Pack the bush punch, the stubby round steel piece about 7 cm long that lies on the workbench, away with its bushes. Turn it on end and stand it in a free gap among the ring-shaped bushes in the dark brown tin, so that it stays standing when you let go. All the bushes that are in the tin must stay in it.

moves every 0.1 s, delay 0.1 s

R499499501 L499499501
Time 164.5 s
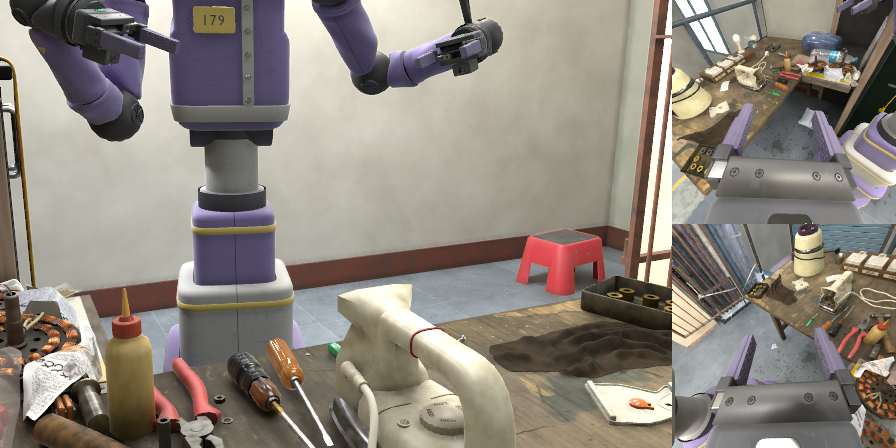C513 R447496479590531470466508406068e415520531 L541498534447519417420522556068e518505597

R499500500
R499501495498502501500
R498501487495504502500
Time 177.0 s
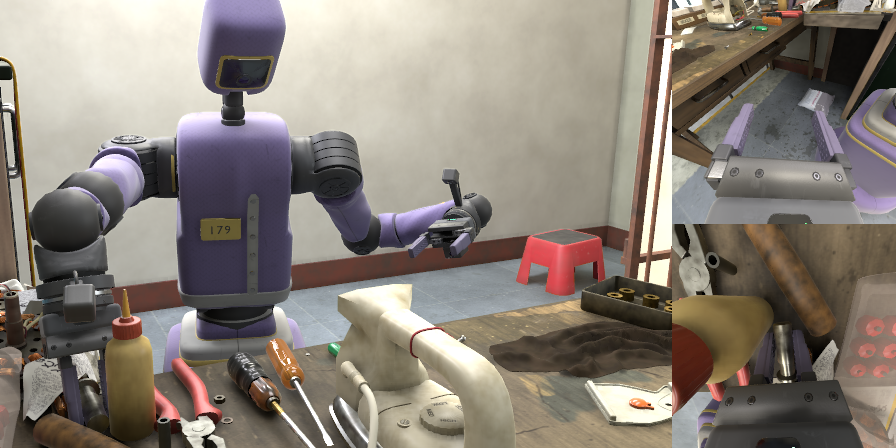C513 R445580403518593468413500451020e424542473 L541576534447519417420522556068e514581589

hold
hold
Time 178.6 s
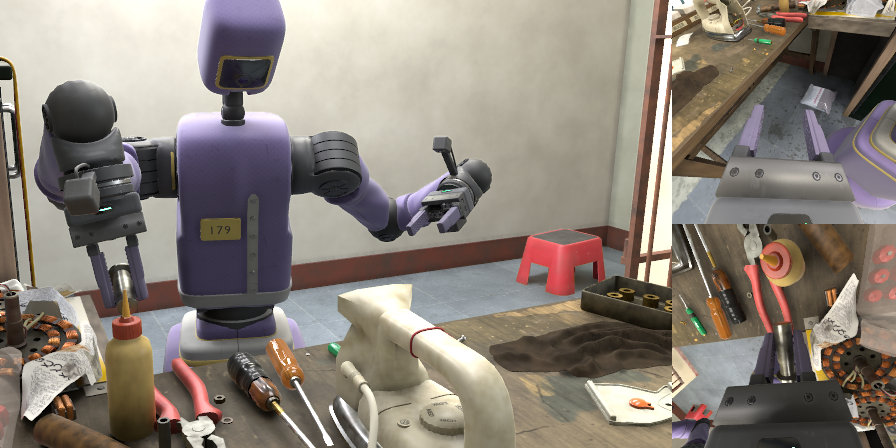C513 R452556420524596488406520473019e421535473 L535560513447532421424523560045e529573588

R516498521514511493500 L491479475503500497500
R517499520514510493500 L491479474503500497500
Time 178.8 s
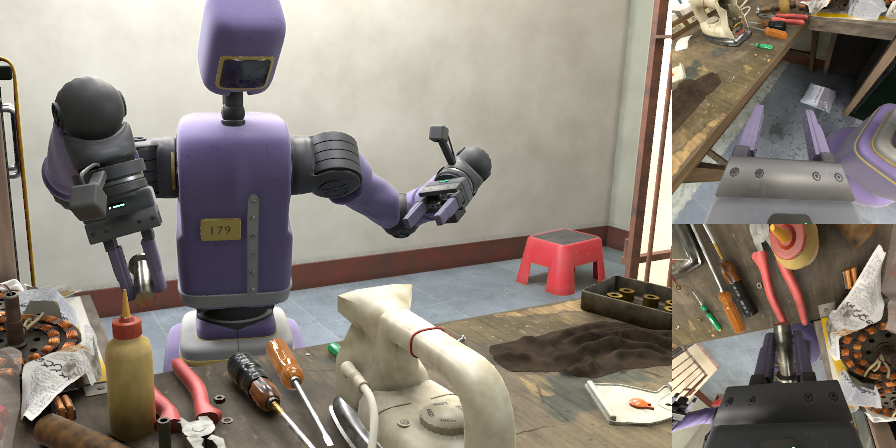C513 R455556424528596495405527483019e422535473 L533555507448535422425523561045e536570585

R517499520515510494500 L491479475504501497500
R517498520515511494500e508498501 L491479475504501496500
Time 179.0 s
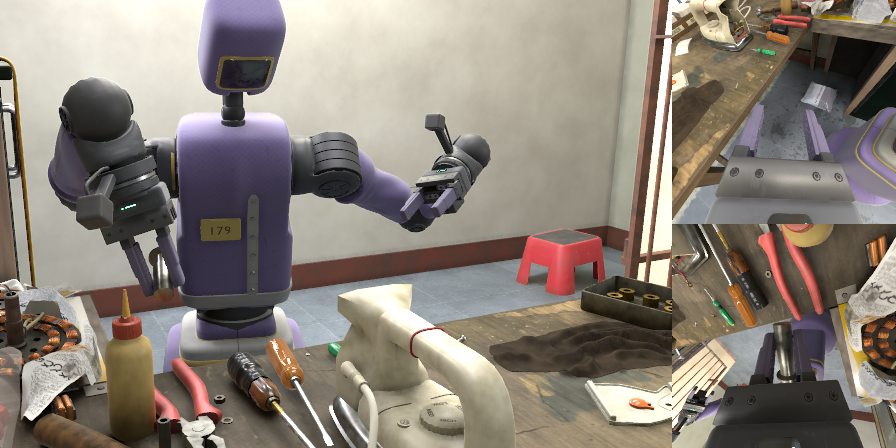C513 R461555428534594505406534497019e424535473 L530550500448540425426523563045e543565581

R517497519514511494500e504498501 L491479474503500496500
R518498518514511494500e503498501 L490480474503500496500
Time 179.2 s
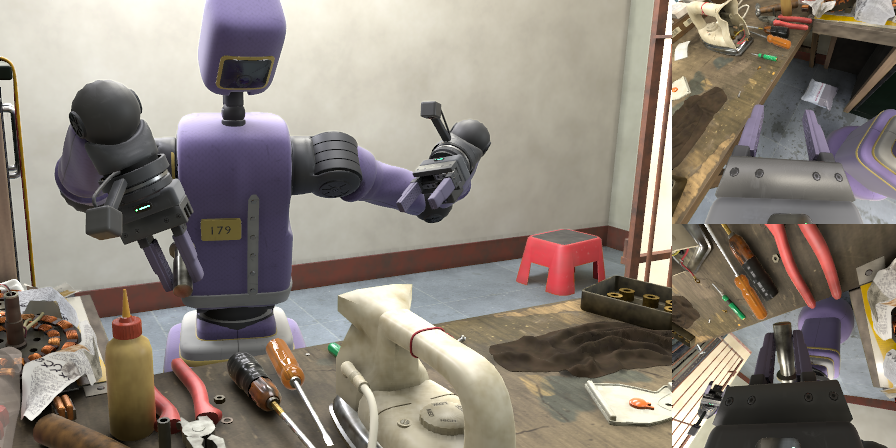C513 R465555432539591512408538509019e425535473 L528546494449544426427524564045e549559576

R519497517514511494500e504499501 L490480474504501496500
R519496516514511493500e504500501 L490480474504501497500
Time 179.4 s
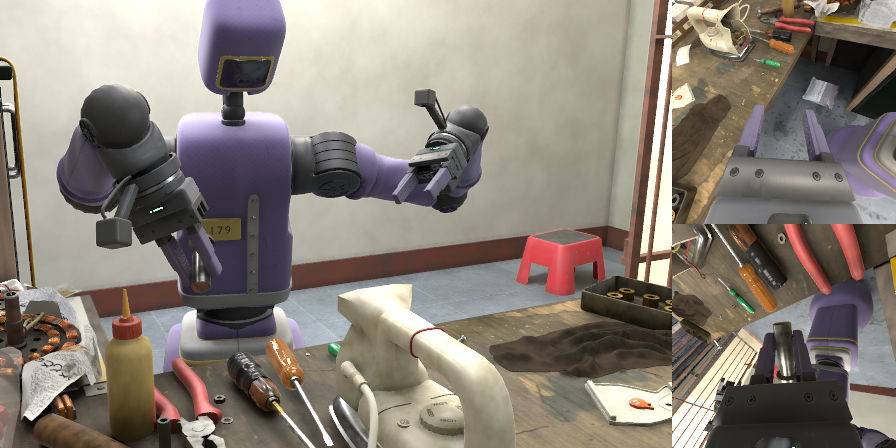C513 R468555434543589516410540518019e425535473 L527543490449547428428524566045e554553570

R519495515514511493500 L490480473504501496500
R519494515514511494500 L490481474504501495500
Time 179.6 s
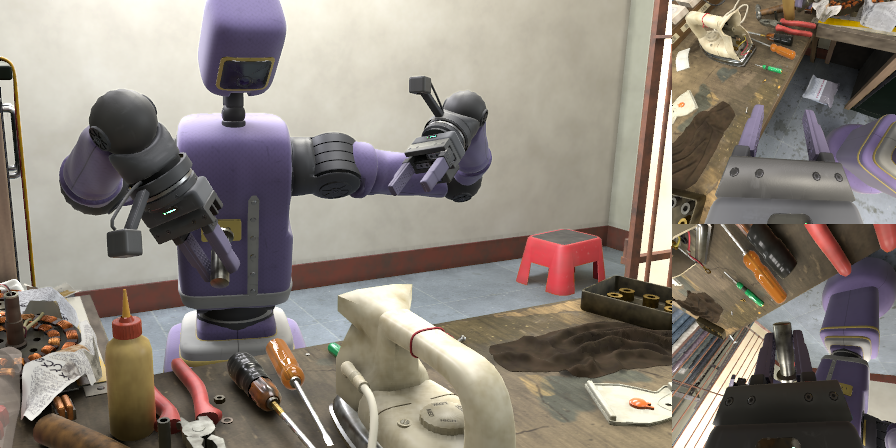C513 R474554438550584523415542532019e426536473 L524537482450552431430523568045e557546563

R521495515514511494500 L490482474505501495500
R521494514514511493500 L489481473505500496500
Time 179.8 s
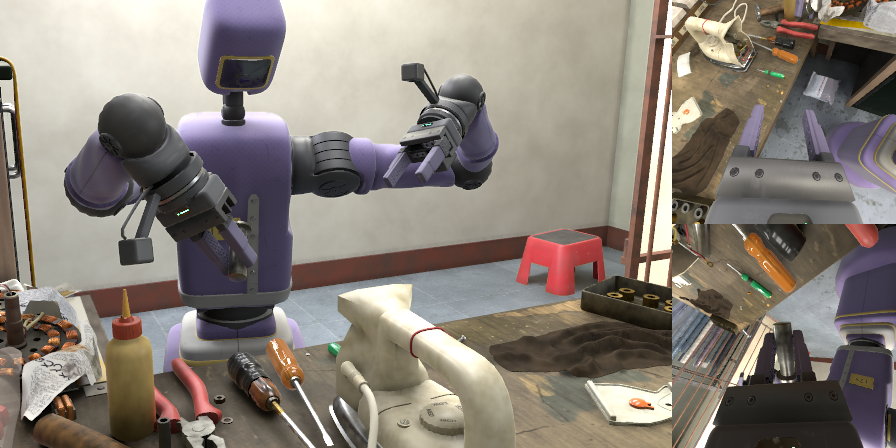C513 R479553440556578527421542544019e427537473 L522534476452557434432523569045e559539555

R521493513513511493500 L489482473505500495500
R522493512513511494500 L488483473506501494500
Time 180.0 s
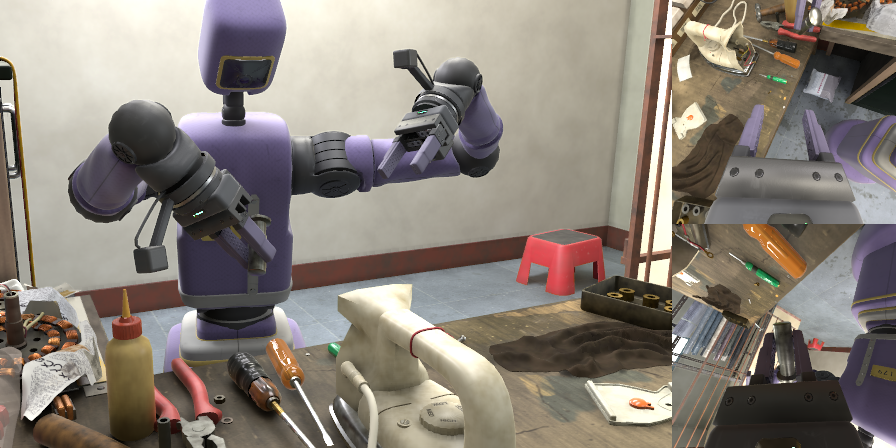C513 R483551442561574529425541552019e428539473 L520531472453560435432523570045e559532547

R522493511514510494500 L487484473507502494500
R522492511514510494500 L487486473507502494500
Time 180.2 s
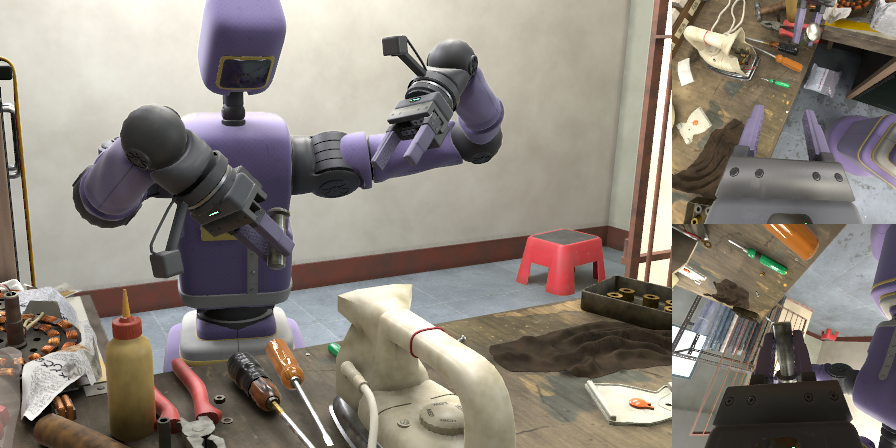C513 R489550444566568531432538562019e430540473 L517528466455566440435521573045e557525539

R522492510514511494500 L487489476507501493500
R523491510513511493500 L487493479507501492500
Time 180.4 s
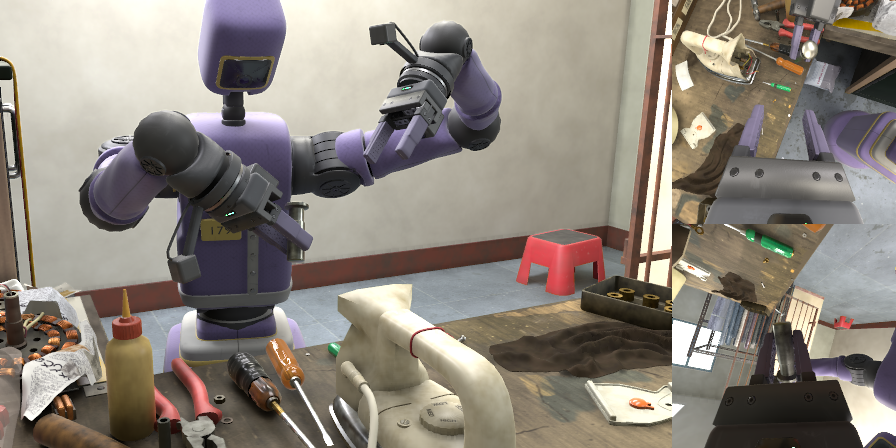C513 R494549445572562532439534571019e432542474 L514525460458572444437520575045e553519532

R522491509513511493500 L489497484507501493500
R521491508513510494500 L491500489506501495500
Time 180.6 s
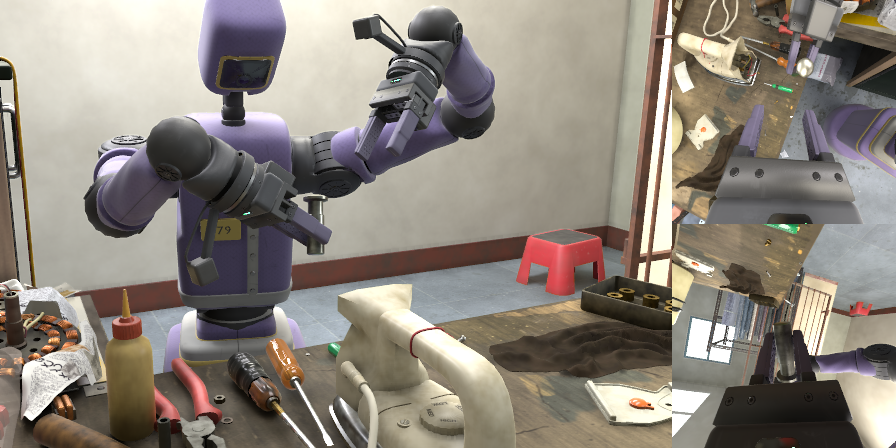C513 R499547447578554532447529579019e433544474 L512525456461577449439520577045e549515526

R519492507511509495500 L492502493504501496500
R516493506509508496500 L494502496503501496500e492499485
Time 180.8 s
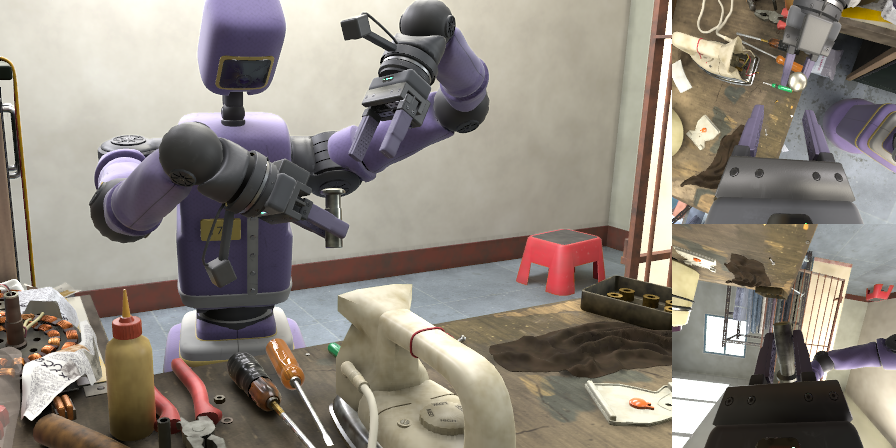C513 R504545448582549531454524585019e434546475 L510526454463580452440519578045e547513523

R511495505506505497500 L495502498503501497500
R506497503504503498500
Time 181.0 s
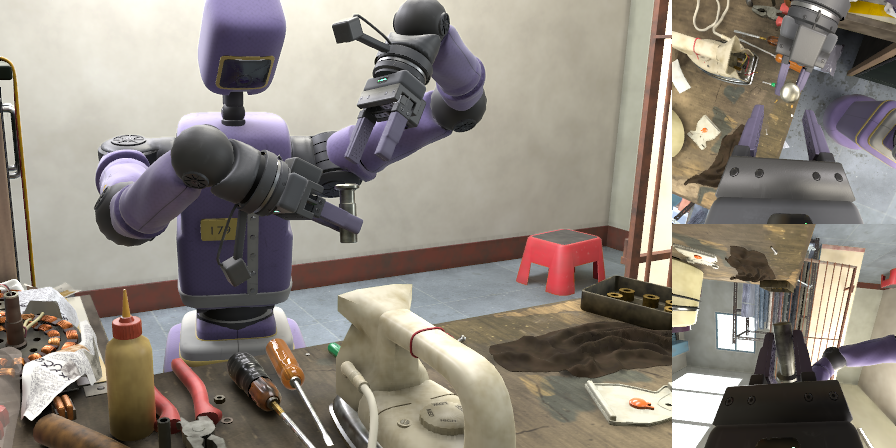C513 R508544449584545530458520589019e435546475 L509526453465582455441518579045e546513521

R502498503502502498500 L498500501
R500498503501501499500 L498500501
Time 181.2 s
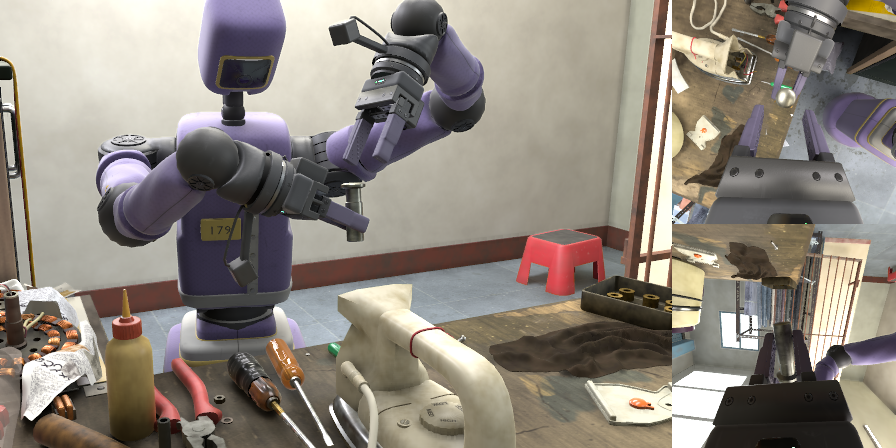C513 R508544449585543529460519589019e436547475 L509526453465582455441518579045e546513521

hold
hold
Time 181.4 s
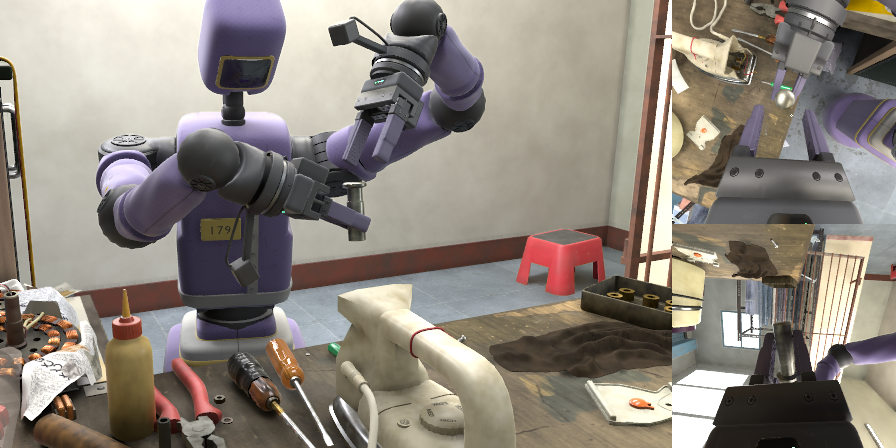C513 R508544449585543529460519590019e436547475 L509527453465582455441518579045e545513521

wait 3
R497498504 L498498502
R496498504
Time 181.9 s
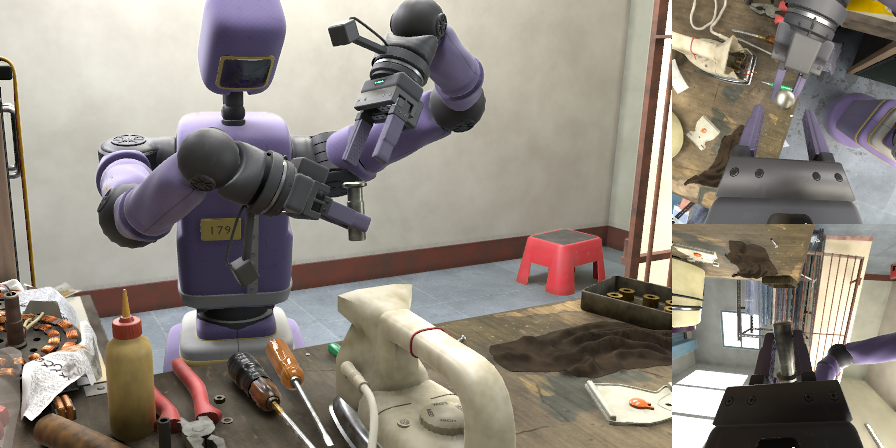C513 R508544449585543529460519590019e435547475 L509526453465582455441518579045e545513521

L498499502
hold
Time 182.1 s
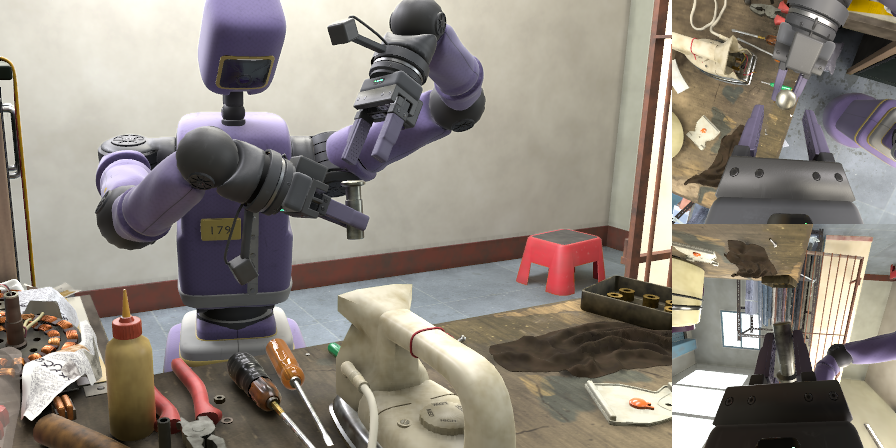C513 R508544449585543529460519590019e435547475 L509526453465582455441518579045e545513521

hold
L497504500
L495508498
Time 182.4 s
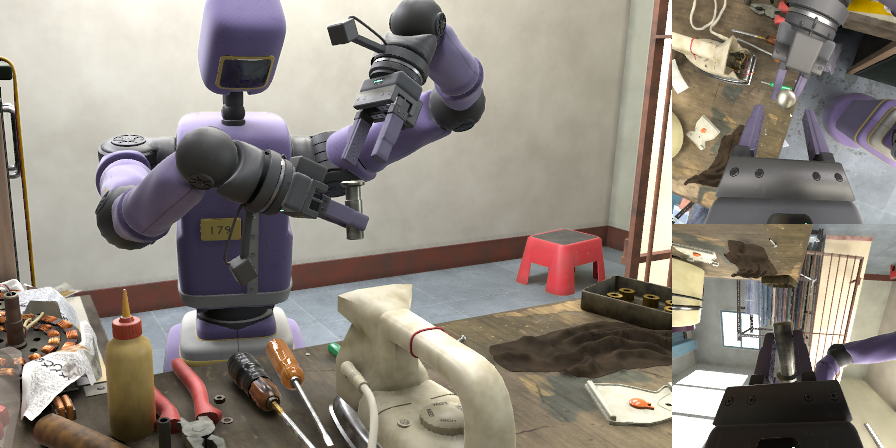C513 R508544449585543529460519590019e435547475 L508526453465582455441518579045e546513521

L493511496
L493513495501499499500
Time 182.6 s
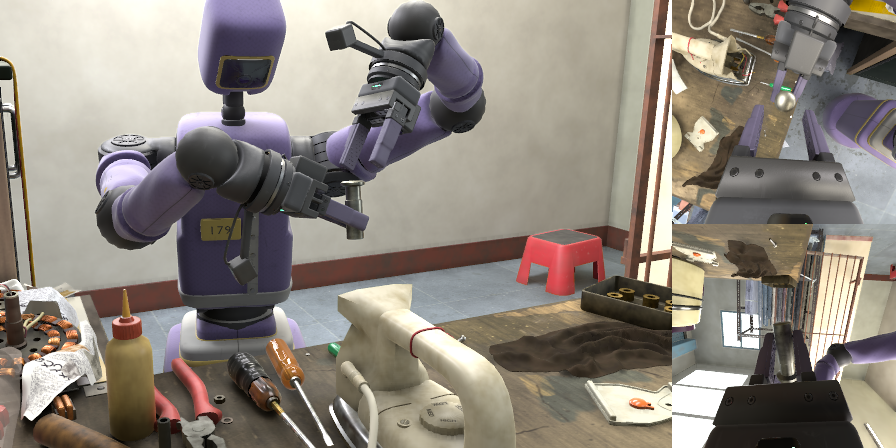C513 R508544449585543529460519590019e435547475 L507530452465582455441518579045e546514520

L493513495
L494511496500500500500
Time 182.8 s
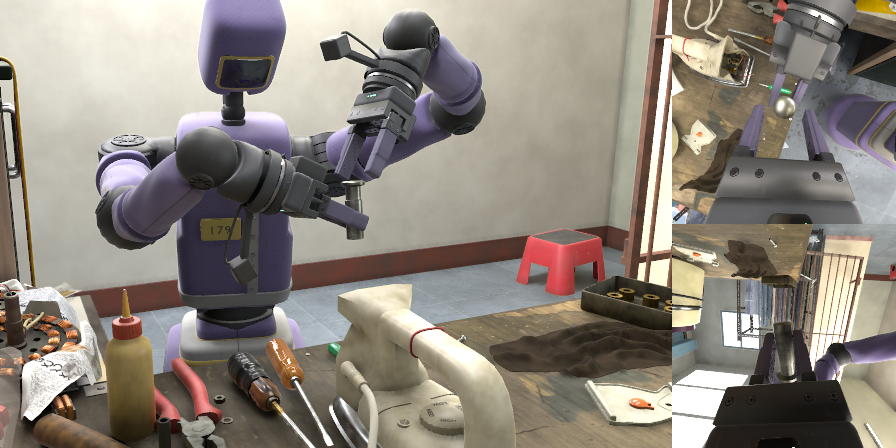C513 R508544449585543529460519590019e435547475 L506532451466583455441518578045e545514519

L496507497
L497504498
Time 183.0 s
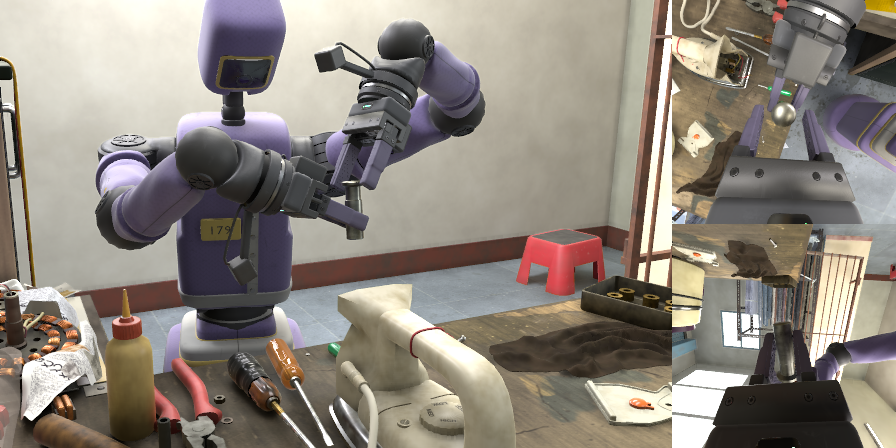C513 R508544449585543529460519590019e435547475 L505534450466583455441518579045e545515518

hold
hold
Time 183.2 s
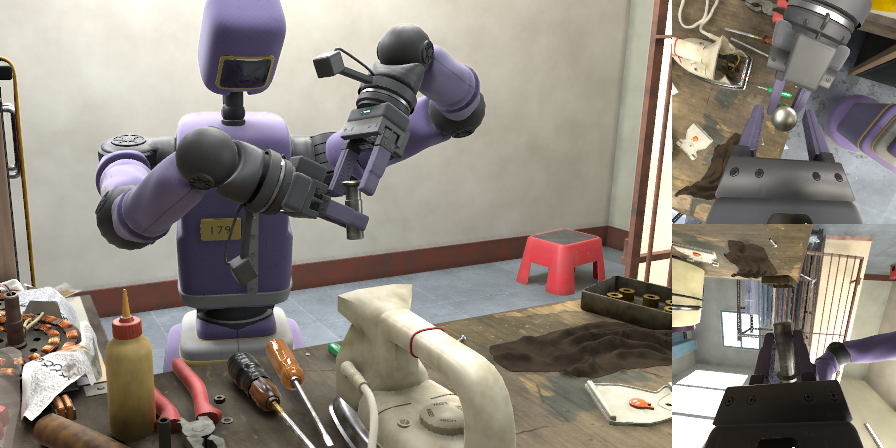C513 R508544449585543529460519590019e435547475 L505535449465583455441518579045e545515518

L499499502500500500460
L499499502500500500460
L498499501500500500460
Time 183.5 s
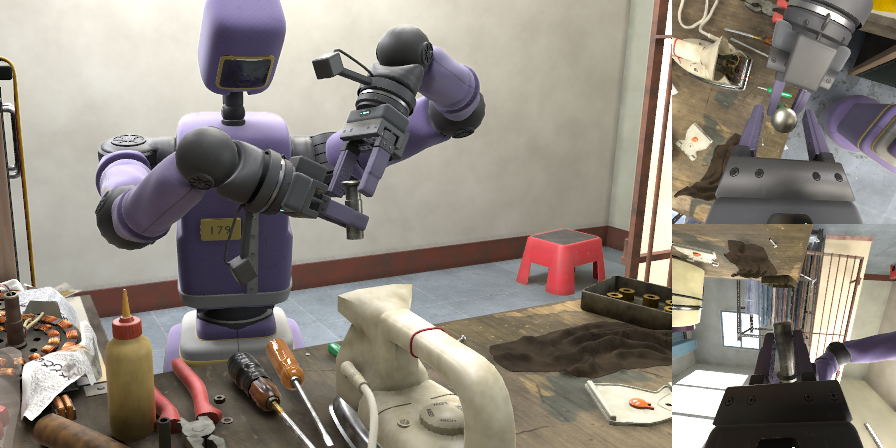C513 R508544449585543529460519590019e435547475 L505535449465583455441518579045e545515518

hold
L499499501500500500471
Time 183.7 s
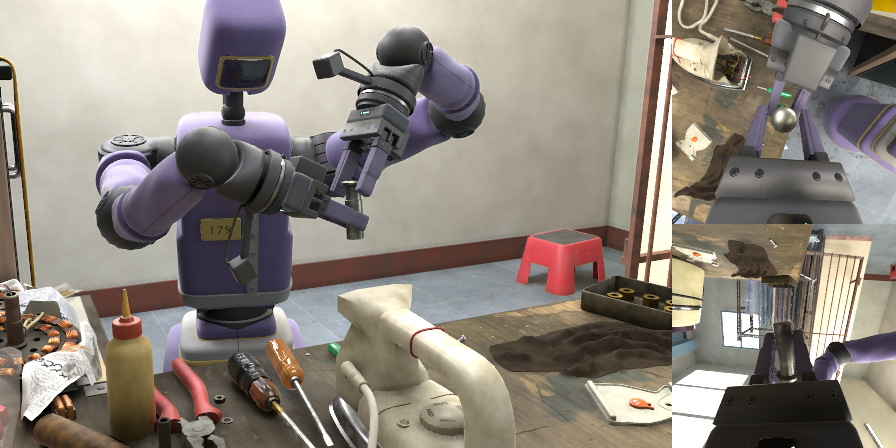C513 R508544449585543529460519590019e435547475 L505535449465583455441517579027e545515518

hold
hold
hold
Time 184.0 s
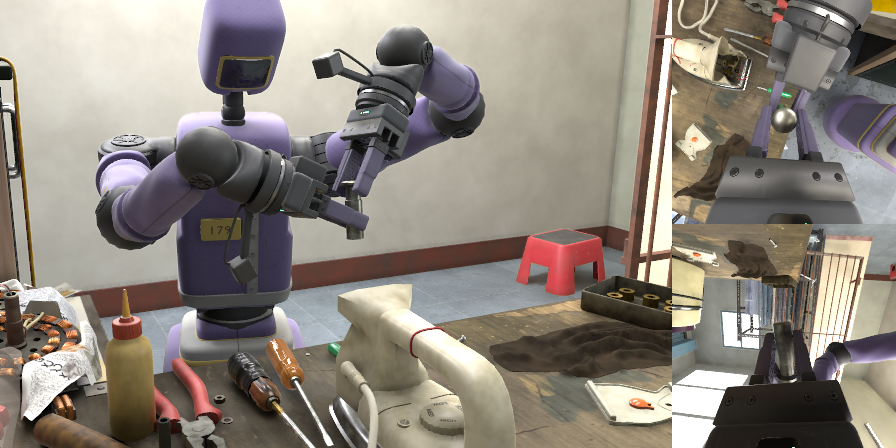C513 R508544449585543529460519590019e435547475 L505535449465583456441517579027e545515518

hold
hold
R498499503500500500520
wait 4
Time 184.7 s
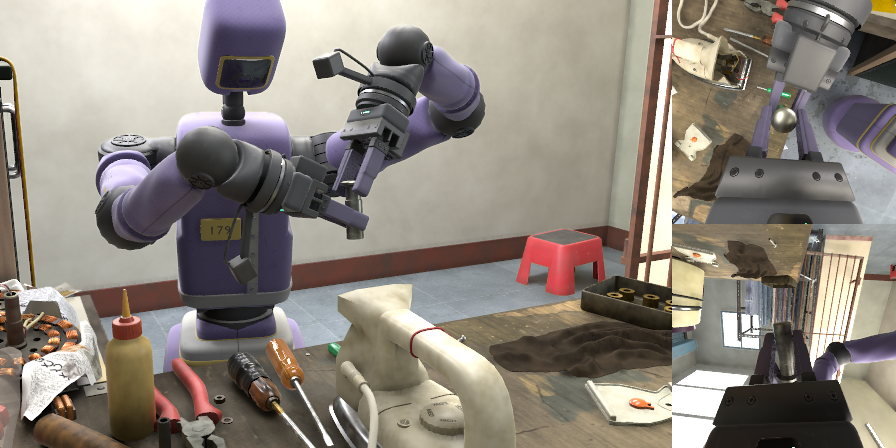C513 R508544449585543529460519590020e435547475 L505535449465583456441517579027e545515518

hold
hold
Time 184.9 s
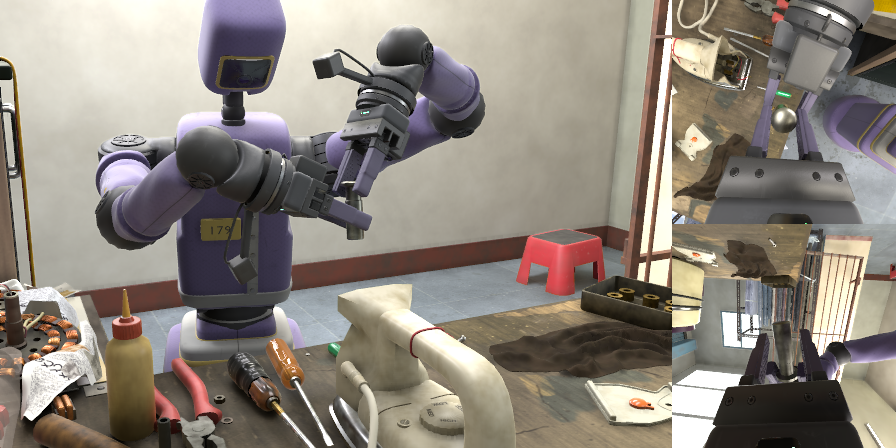C513 R508543449585543529460519590039e435547475 L505535449465583456441517579027e545515518

hold
R497499501 L501500502499499500500
R494498500 L505500503500498500500
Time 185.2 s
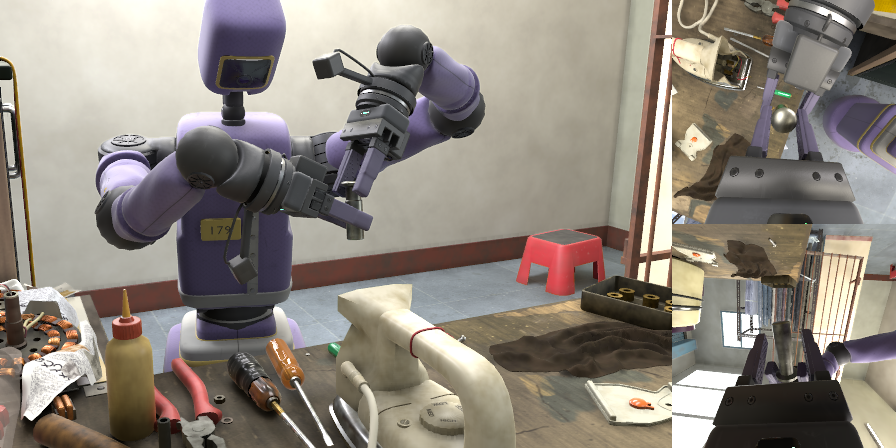C513 R508543449585543529460519590039e435547475 L505535449465582455441517578027e545515518

R489495499 L512501505500495500500
R484492497 L520502508500492501500
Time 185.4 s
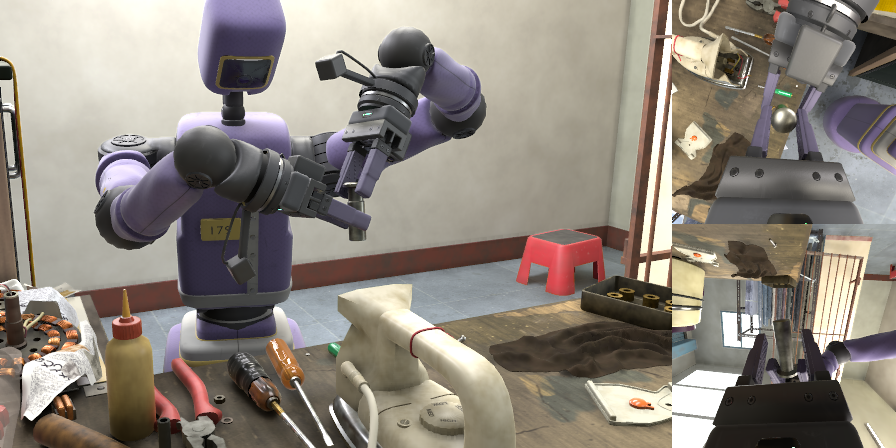C513 R506543449585543529460519590039e434547475 L507536450466582455439517577027e547516520

R480489496 L529502510501490501500
R475487494 L537501512501487502500
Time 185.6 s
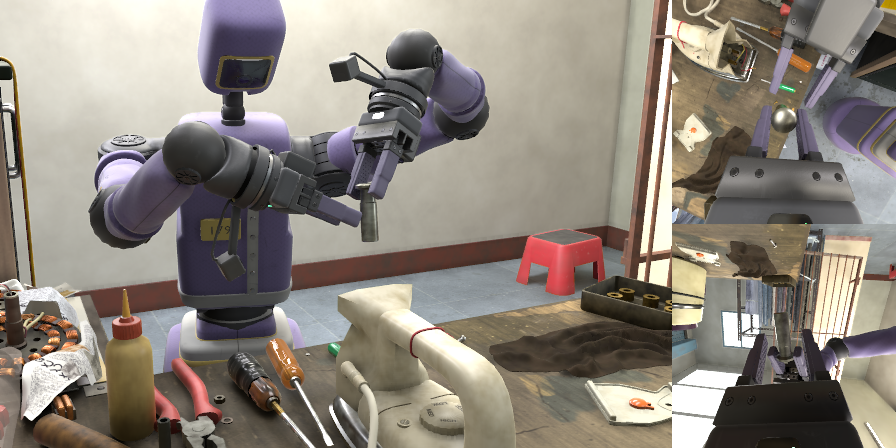C513 R503541448585543529460519590039e432546474 L512536451468582452433517573027e549517524

R474487493 L543502514501484502500e512512517
R477489495 L546502515502483502500e511513517
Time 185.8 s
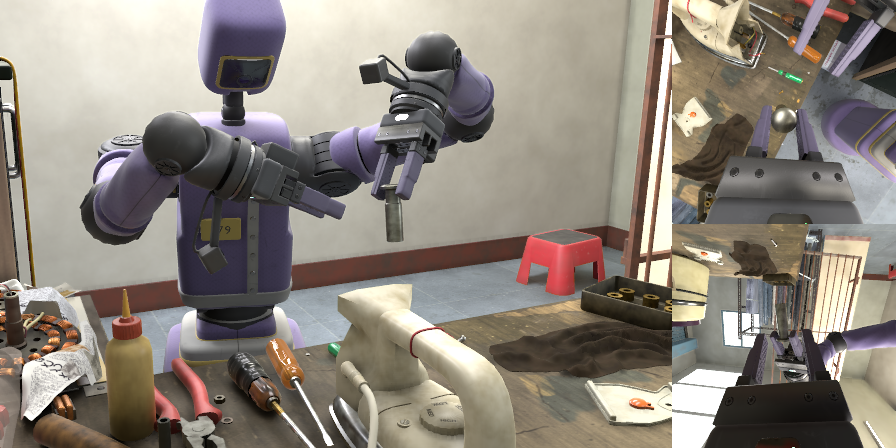C513 R497538446585543529460519590039e429544473 L521537454472582450426515565027e552520529

R483492497 L547501516502482502500e509512516
R488494499 L548500516501482501500
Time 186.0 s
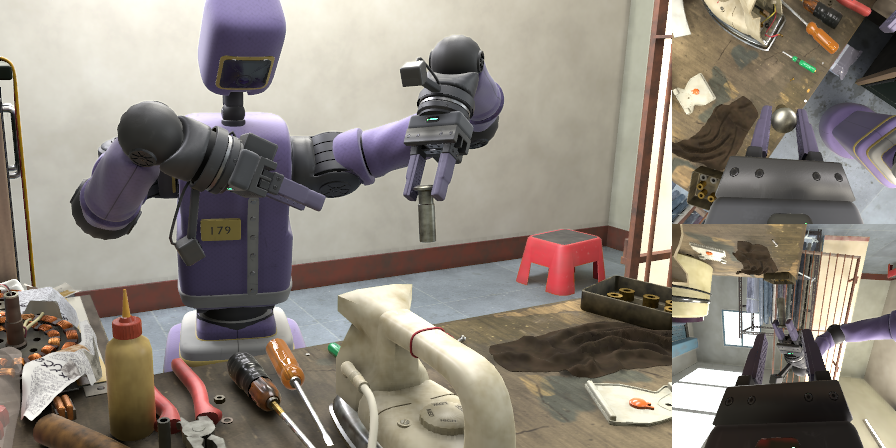C513 R493536444585543529460519590039e427543473 L532538457477582448418512555027e555523533

R493496500 L549501516501482502500
L548501516502482502500
